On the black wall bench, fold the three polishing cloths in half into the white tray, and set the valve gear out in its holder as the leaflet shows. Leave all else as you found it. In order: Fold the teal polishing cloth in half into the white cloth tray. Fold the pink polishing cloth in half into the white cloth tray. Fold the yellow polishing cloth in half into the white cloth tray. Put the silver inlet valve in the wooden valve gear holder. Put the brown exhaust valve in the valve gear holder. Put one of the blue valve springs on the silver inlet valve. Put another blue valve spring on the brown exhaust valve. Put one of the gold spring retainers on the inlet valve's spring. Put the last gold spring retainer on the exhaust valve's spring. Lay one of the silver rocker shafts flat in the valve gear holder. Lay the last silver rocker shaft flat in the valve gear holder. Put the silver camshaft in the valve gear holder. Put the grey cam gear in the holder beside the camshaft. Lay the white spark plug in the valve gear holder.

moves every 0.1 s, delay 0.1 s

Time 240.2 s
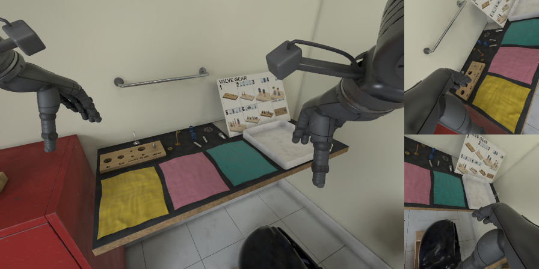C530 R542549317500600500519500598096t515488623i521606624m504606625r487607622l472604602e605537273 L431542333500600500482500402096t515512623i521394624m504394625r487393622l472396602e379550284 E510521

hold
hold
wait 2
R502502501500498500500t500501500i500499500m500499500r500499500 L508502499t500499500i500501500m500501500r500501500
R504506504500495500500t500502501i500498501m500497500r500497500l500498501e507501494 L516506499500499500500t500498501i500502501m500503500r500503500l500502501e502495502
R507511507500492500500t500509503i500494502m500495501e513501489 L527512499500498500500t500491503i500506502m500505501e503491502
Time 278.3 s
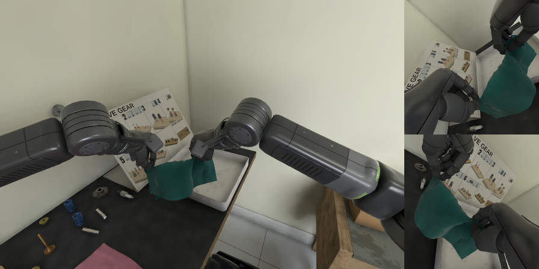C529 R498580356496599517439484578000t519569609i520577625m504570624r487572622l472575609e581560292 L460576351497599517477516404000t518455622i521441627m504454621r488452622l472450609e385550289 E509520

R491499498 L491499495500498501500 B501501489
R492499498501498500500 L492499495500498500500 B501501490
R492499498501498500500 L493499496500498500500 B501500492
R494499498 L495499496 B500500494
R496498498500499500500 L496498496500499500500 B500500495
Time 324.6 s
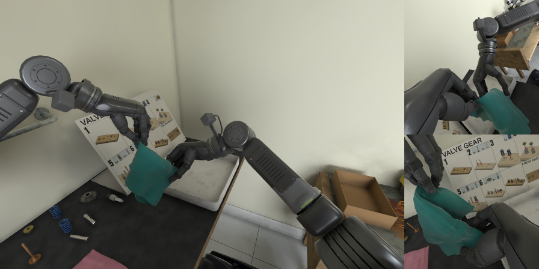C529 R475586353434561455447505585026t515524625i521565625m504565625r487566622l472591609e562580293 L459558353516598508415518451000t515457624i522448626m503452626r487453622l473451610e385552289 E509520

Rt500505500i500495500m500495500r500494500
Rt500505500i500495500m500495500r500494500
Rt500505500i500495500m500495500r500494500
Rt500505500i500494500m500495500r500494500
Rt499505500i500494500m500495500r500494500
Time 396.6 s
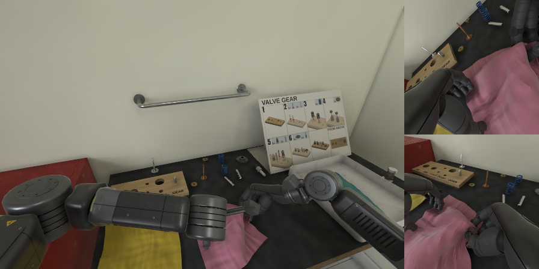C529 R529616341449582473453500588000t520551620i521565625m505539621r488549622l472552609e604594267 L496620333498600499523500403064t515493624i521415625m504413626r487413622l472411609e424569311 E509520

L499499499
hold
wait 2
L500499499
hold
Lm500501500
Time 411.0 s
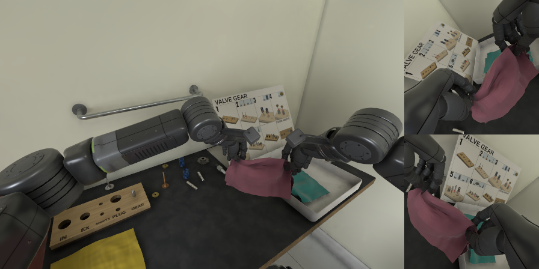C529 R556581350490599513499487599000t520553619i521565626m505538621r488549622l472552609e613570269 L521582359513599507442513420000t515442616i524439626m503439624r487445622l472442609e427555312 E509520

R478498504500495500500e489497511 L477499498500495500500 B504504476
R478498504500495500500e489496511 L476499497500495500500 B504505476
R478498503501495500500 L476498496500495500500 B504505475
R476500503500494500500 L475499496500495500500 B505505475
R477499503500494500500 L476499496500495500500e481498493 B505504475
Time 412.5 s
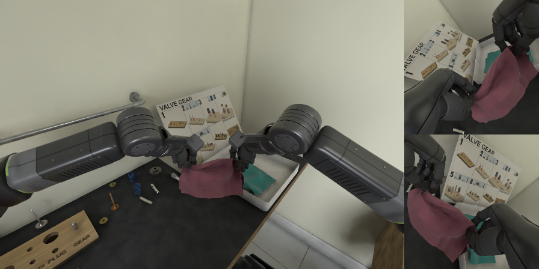C529 R522582354487599510472487595000t520553619i521565626m505538621r488549622l472552609e595570284 L486582354511599511466514407000t515442616i524439626m503439624r487445622l472442609e399556301 E509520

R479499498500494500500 L479499491500495500500e484497489 B505504476
R479499498500495501500 L480499491500495501500 B505505476
R479499497501495501500e489497506 L480498491500495500500 B504505476
R479498496501495500500 L480498490500495500500 B504504476
R480498495500495500500 L480498489500495500500 B504504478
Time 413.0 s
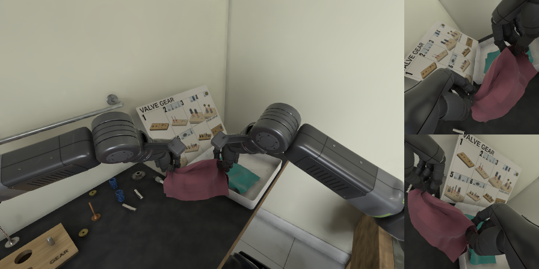C529 R511582353486599509464486592000t520553619i521565626m505538621r488549622l472552609e588569288 L475582350510599511475514404000t515442616i524439626m503439624r487445622l472442609e391555295 E509520

R482499496500495500500 L482499490500495501500 B504504479
R482500497500496500500 L483499491500495500500 B504504479
R482499496500496500500 L483499491500496500500 B504504479
R483498495500496500500 L484499490500496500500 B503504480
R484498495500495500500 L485499490500496500500 B503503481
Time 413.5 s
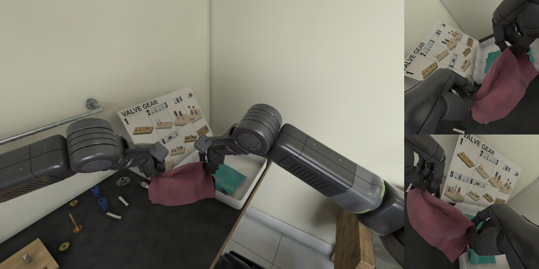C529 R501582352486599508456487589000t520553619i521565626m505538621r488549622l472552609e582568291 L466582346509599512483514402000t515442616i524439626m503439624r487445622l472442609e385556289 E509520

R485498494501496500500 L486498489500496500500 B503503481
R486499495500496501500 L487498490499496501500 B503503482
R486500496500496501500 L487499491499496501500 B503503483
R486499496500496500500 L488499491500497500500 B503503484
R487499495500497500500 L489499491500497500500 B503503485
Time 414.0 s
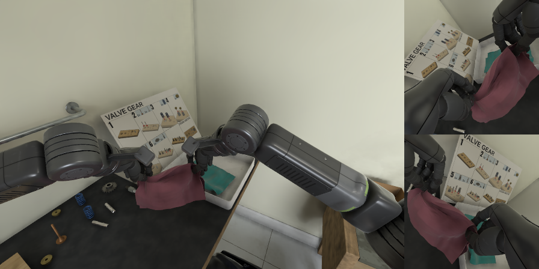C529 R494582350485599507450487586000t520553619i521565626m505538621r488549622l472552609e578568292 L459582342508599512490513401000t515442616i524439626m503439624r487445622l472442609e380556284 E509520

R489498495500498500500 L489499491500497500500 B503503486
R490499495500498500500 L490498492500497500500 B502503487
R491499496500497500500 L491499493500498500500 B502502487
R491499496 L493499493500498500500 B502502488
R492498496501498500500 L494499493500498500500 B502502490
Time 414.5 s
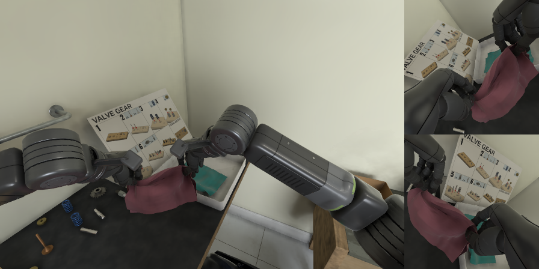C529 R488582349485599506446487583000t520553619i521565626m505538621r488549622l472552609e574568294 L454582338507599513494513401000t515442616i524439626m503439624r487445622l472442609e377556280 E509520

R493499496501498500500 L494498494500498500500 B502502491
R494499496500498500500 L494498494 B501501492
R495499497 L495498495500499501500 B501501493
R497498497500499500500 L497499496500499501500 B501501495
R497498497 L498499497500499500500 B501501496
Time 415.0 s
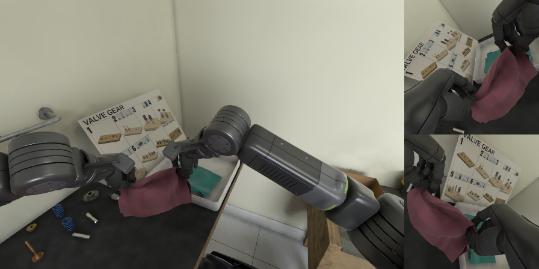C529 R484582348485599506444487582000t520553619i521565626m505538621r488549622l472552609e572568294 L450582336507599513497513401000t515442616i524439626m503439624r487445622l472442609e374556277 E509520

R498499498500499500500 L498499498500499500500 B501501497
R498499498 L499499497 B500500498
hold
hold
hold
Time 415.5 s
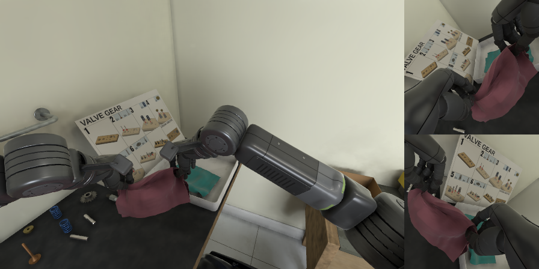C529 R483582347485599505443487581000t520553619i521565626m505538621r488549622l472552609e571568294 L450582335506599513498513401000t515442616i524439626m503439624r487445622l472442609e374556276 E509520

hold
hold
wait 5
R503498502500502500500 L502498504501502500500
R505498505501503500500 L504498509501503500500
R507498509502506500500 L506498516501506500500
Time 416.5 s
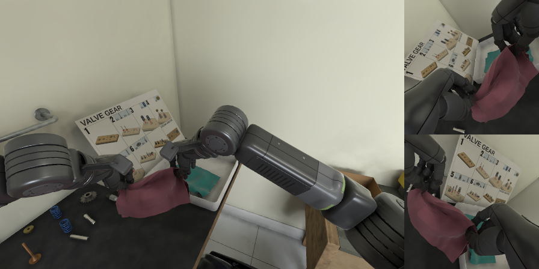C529 R484582347485599505443487581000t520553619i521565626m505538621r488549622l472552609e571568294 L450582336507599513497513401000t515442616i524439626m503439624r487445622l472442609e374556277 E509520

R508499512502507500500 L508499521501507500500
R509499513502508500500 L509498524502508500500
R509498513502508501500 L508498525502508500500
R510498513502509501500 L508498524502509500500
R510498513502509500500 L508498524502509500500
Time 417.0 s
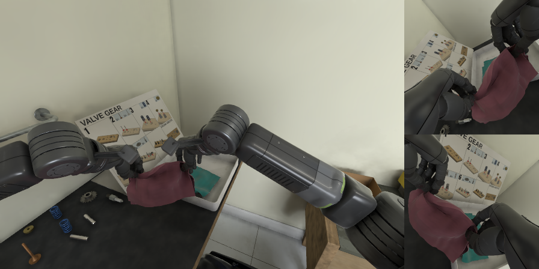C529 R487582354486598510453484587000t520553619i521565626m505538621r488549622l472552609e571567294 L453582347508599514486515402000t515442616i524439626m503439624r487445622l472442609e377557281 E509520

R510498513502508500500 L509498524503508500500
R509498513502508500500 L508498524503508500500
R509498514502508500500 L508498524502508500500
R509498514502509500500 L508498524502508500500e509499511
R509498513502508500500 L509498524502508500500
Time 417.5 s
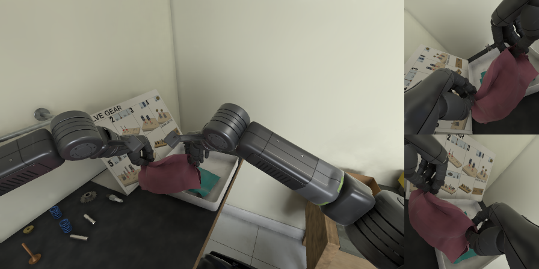C529 R492581361487598515466482592000t520553619i521565626m505538621r488549622l472552609e571567294 L457582359510598516472518406000t515442616i524439626m503438624r487445622l472442609e381559286 E509520

R510498513502508500500 L508497524502508500500
R510498513502508500500 L509497524502509500500
R510499513502509500500 L508498523502508500500
R509500514502508500500e496495501 L509499523503508500500
R509500514502508500500 L509499524503507500500
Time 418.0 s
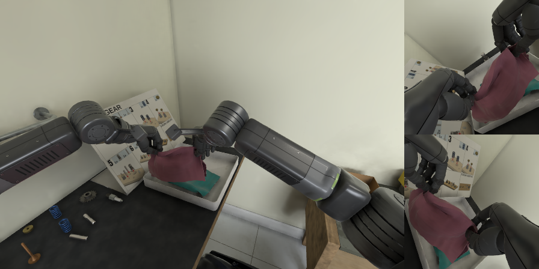C529 R496581368490598519480479596000t520553619i521565626m505538621r488549622l472552609e569565294 L461581371512598517459520411000t515442616i524439626m503438624r487445622l472442609e387558292 E509520

R509500515502507500500 L509500524503507500500
R509501515502506500500 L509501523502506499500
R509502516502506500500 L509502523502506499500
R509503516503506500500 L509503523503505500500
R509503516503505500500 L510504522503505500500
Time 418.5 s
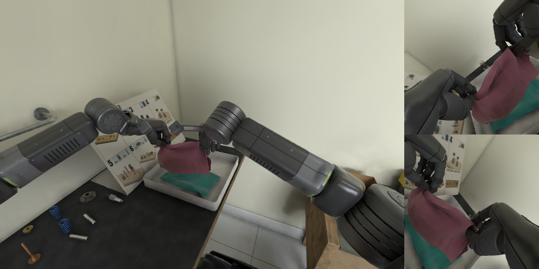C529 R500582376492597523491476597000t520553619i521565626m505538621r488549622l472552609e567564295 L465582384515597518449524417000t515442616i524439626m503438624r487445622l472442609e395560298 E509520

R509504516503504499500 L510504522503505499500
R509504517503504499500 L510505522503504499500e520502512
R509505517503504499500 L510505522503504499500
R509505517503504499500 L511505522503504499500
R509506517503504499500 L511506522503504499500
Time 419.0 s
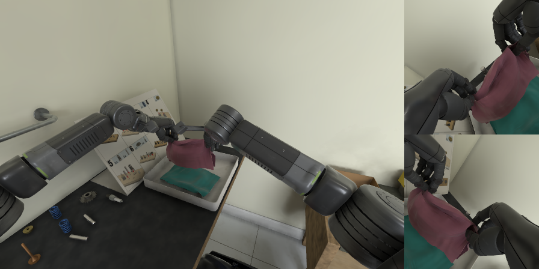C529 R505584385496596528498472596000t520553619i521565626m505538621r488549622l472552609e564565295 L470585396518596521443528423000t515442616i524439626m503438624r487445622l472442609e404562304 E509520

R509506517503504500500 L510505522503503500500
R509506517503504500500 L510505522503503500500
R509506517503504499500e488494502 L511504522503504499500
R509505517502504499500e487489502 L511505522503504499500
R509504517503504499500e486488502 L510505523503504499500
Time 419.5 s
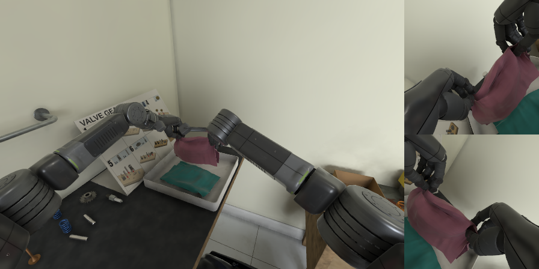C529 R509588395499595532504468595000t520553619i521566626m505538621r488549622l472552609e559565296 L475588407521595524438532428000t515442616i524439626m503438624r487445622l472442609e418563310 E509520

R508505516503504500500e484490502 L509504522503503500500
R508504514503503500500e485492501 L508502517503503500500
R507502509502503500500e487495501 L506502508
R504499504 L503502501501501500500
hold
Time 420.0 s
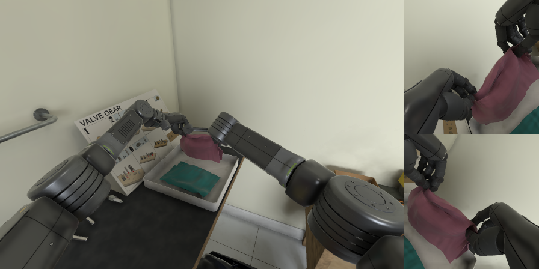C529 R512591403502593535509465593000t520553619i521566626m505538621r488549622l472552609e553560296 L479591418524594526435535433000t515442616i524439626m503438624r487445622l472442609e440559313 E509520

hold
hold
hold
hold
hold
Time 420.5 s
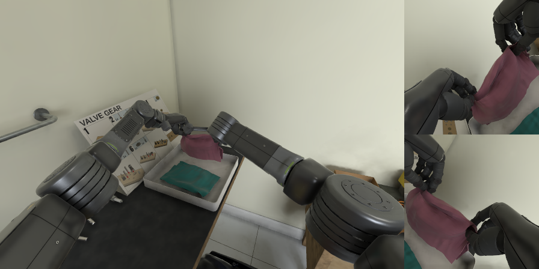C529 R513591403502593536510464593000t520553619i521566626m505538621r488549622l472552609e553560296 L479591418524593527435535433000t515442616i524439626m503438624r487445622l472442609e443557314 E509520

R502499498
R503499498
hold
hold
hold
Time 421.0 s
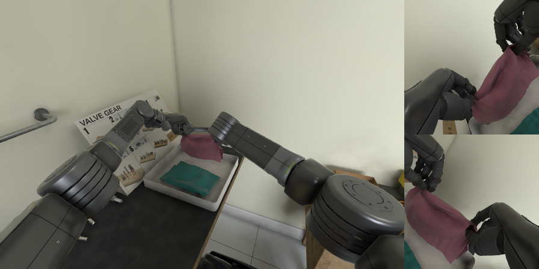C529 R513591403502593536510464593000t520553619i521566626m505538621r488549622l472552609e553560296 L479591418523594527435535433000t515442616i524439626m503438624r487445622l472442609e444557314 E509520

R501502497 L500502496
R500505497 L500505495
R500509496 L500510495501500500500
R500512496501500499500 L500512494
R500514496 L500514494501500499500
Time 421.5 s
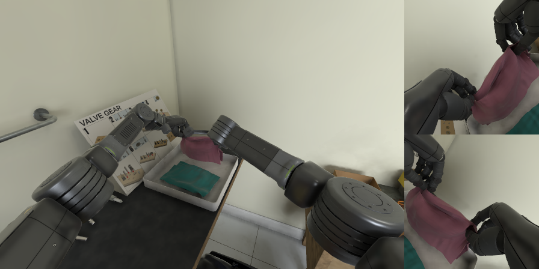C529 R513594403502593536510464593000t520553619i521566626m505538621r488549622l472552609e553561296 L479594418523593527435536433000t515442616i524439626m503438624r487445622l472442609e440560314 E508520

R499514495 L500513494
R499512494 L499512493
R498511492 L498512490501500500500
R497511490 L496511489
R496510489 L496510488
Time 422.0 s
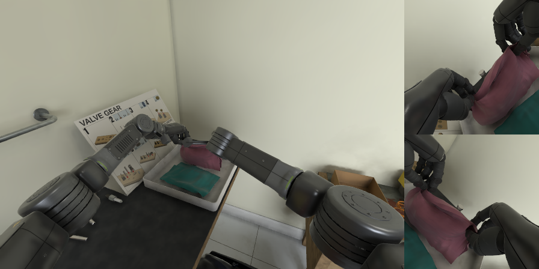C529 R512601401503593537510463593000t520553619i521566626m505538621r488549622l472552609e555565296 L478602415524593528435537433000t515442616i524439626m503438624r487445622l472442609e432568312 E509520

R496509488501500500500 L496508488
R497509488 L496508487501501499500
R496508487502500499500 L496508487502501499500
R496508487 L495508486e480509492
R496508487e505504499 L495507486502500499500e481506493
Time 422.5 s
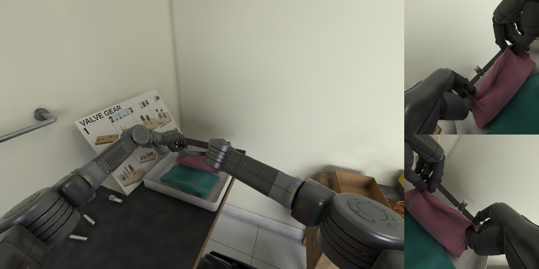C529 R509606395504592538509461592000t520554619i521566626m505538621r488549622l472552609e559569295 L476607410525592530435539435000t515442616i524439626m503438624r487445622l472442609e421575309 E509520

R496508487501500500500e505504499 L495508486e483507492
R495507487502500499500 L496508487
R495508487 L496508487501500500500
R496507487502500499500 L496508487502500499500
R496508487 L495507487502500499500
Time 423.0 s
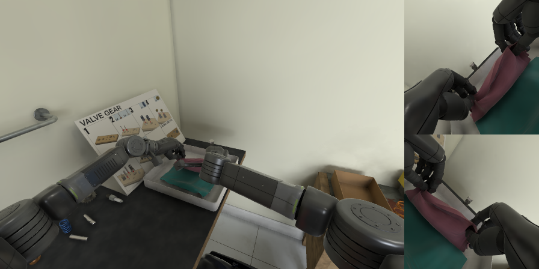C529 R507610390505591540509459591000t520554619i521566626m505538621r488549622l472552609e562572295 L473611404526591532436541435000t515442616i524439626m503438624r487445622l472442609e412578305 E509520

R496508487 L495508487502500499500
R495507487501500500500 L496507487
R495507487502500499500 L495508487501500500500
R495507488502500499500 L496506487501500499500
R497506489 L496506488501500499500
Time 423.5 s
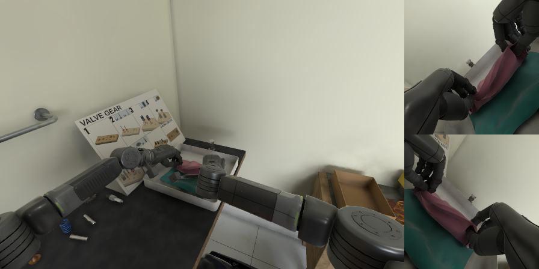C529 R504615384506590543508457590000t520554619i521566626m505538621r488549622l472552609e564575294 L471615399527590534436543436000t515442616i524439626m503438624r487445622l472442609e404582300 E509520

R498504492501500500500 L498503491
R500501495 L499501495501501500500
hold
hold
hold
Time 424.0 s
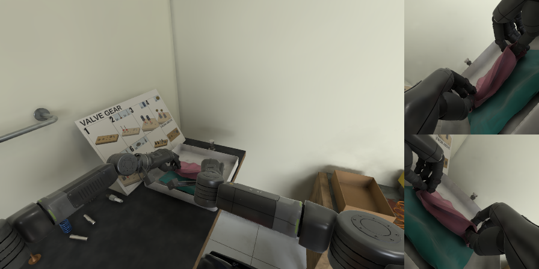C529 R503616382506590544508456589000t520554619i521566626m505538621r488549622l472552609e564577293 L470617396528589535436545437000t515442616i524439626m503438624r487445622l472442609e401584298 E509520

hold
hold
L502498498
L503497498
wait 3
R500499499t501526482 L500499499t506479485
Rt499517490i499478493m500502500r500502500l500502500 L499498499t504488493i496521491m502509497r500498500l500499500
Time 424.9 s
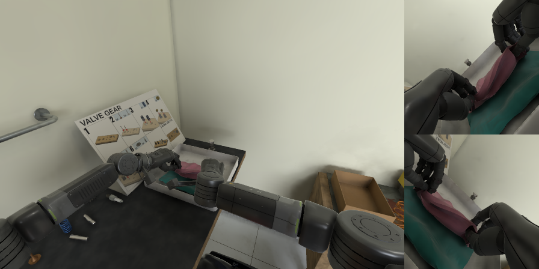C529 R503616382506590544508456589000t520554619i521566626m505538621r488549622l472552609e564577293 L470617396528589535436545437000t515442616i524439626m503438624r487445622l472442609e401583298 E509520

R499498498501500500500t496495501i500489497m499514503r500508500l499507500 L499498500t502509503i497508496m501503499r500495500l500495500
Rt495480505i501496499m499522504r500514501l500510500 L499497500t500525508i497499499m501500501r500493500l500493500
Rt494476506r500511500 Lt500528508i497498499r500494500
Rt494476505m500520504l500507500 Lt502528507i497498500
Rt497489502m500508502l501504500 Lt501510502i499498500
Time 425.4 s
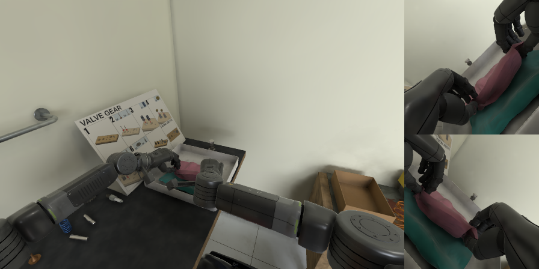C529 R503616382506589544508455589006t517539623i521562625m504557624r488561622l472561609e564577293 L469617396528589535436545437007t515461623i522439625m504438625r487438622l472436609e401583298 E509520

Rt500499500m500502500 Lt500501500
Ri500500501m500498500 Lt499496499
R500498499t501501500i500503501m500500499r500503500l500503500 L501498498500499501500t499500500i500498501m500497500r500498500l500497500
R500497498499499500500m500501500 L500497497t500501500
R500496497499499501500t500498500i500503500m500502500r500503500l500503500 L500496497499500501500t500502500i500498500m500497500r500497500
